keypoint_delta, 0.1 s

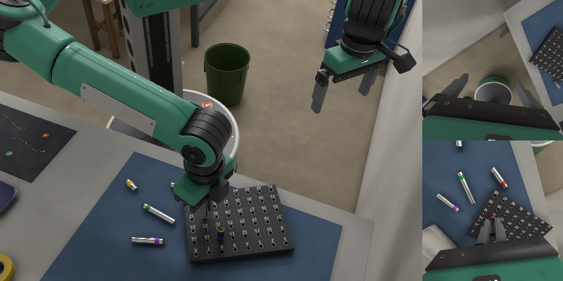R -4 675 420, 0 100 0, 64 0 76, 12. L 270 550 605, 0 100 0, -90 0 -44, 110. Camera 729, 1 75 66, 100 -1 0

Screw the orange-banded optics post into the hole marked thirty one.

R499500500503500518499500483 L500500500
